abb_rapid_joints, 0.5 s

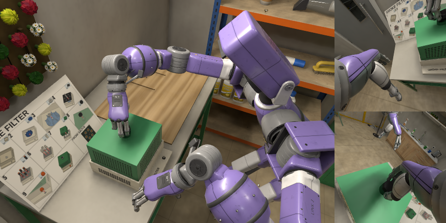R joints 127 18 -73 58 112 -84 -46, 598 -10 210, 0 0 -100, 2 100 0, 35, tips 14 20 125, 24 71 126, 6 70 126, -10 40 66. L joints 123 68 -67 120 74 -87 50, 504 254 202, 0 0 -100, -100 0 0, 96, tips 15 12 123, 21 -106 124, 4 -106 125, -13 -107 122. Torso joints 364. Base. Camera 537 566 882, -11 -69 -72, -99 12 4
T_ROB_R: MoveAbsJ [126.6,18.5,-72.6,57.7,111.6,-83.7,-46.4], vmax, fine, tool0;
T_ROB_R: g_MoveTo 35.3;
T_ROB_R: Set_thumb [14.3,20.0,124.5];
T_ROB_R: Set_index [24.0,70.5,125.6];
T_ROB_R: Set_middle [6.4,70.1,125.7];
T_ROB_R: Set_ring [-9.8,40.0,66.0];
T_ROB_L: MoveAbsJ [122.6,67.6,-67.5,119.9,73.5,-87.2,50.1], vmax, fine, tool0;
T_ROB_L: g_MoveTo 96.0;
T_ROB_L: Set_thumb [15.1,12.0,123.1];
T_ROB_L: Set_index [21.1,-105.7,124.2];
T_ROB_L: Set_middle [4.0,-106.2,125.3];
T_ROB_L: Set_ring [-12.5,-106.9,121.5];
Set_torso [363.8];
Set_base [0.0,0.0,0.0];

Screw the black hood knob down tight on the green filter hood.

T_ROB_R: MoveAbsJ [135.5,28.0,-87.5,88.7,82.5,-67.9,33.7], vmax, fine, tool0;
T_ROB_R: g_MoveTo 15.8;
T_ROB_R: Set_thumb [18.1,55.0,113.4];
T_ROB_R: Set_index [22.0,54.5,121.2];
T_ROB_R: Set_middle [5.7,55.4,120.1];
T_ROB_R: Set_ring [-9.8,40.0,61.3];
T_ROB_L: MoveAbsJ [122.5,67.6,-67.5,119.8,73.4,-87.1,50.1], vmax, fine, tool0;
Set_base [0.1,0.0,0.0];
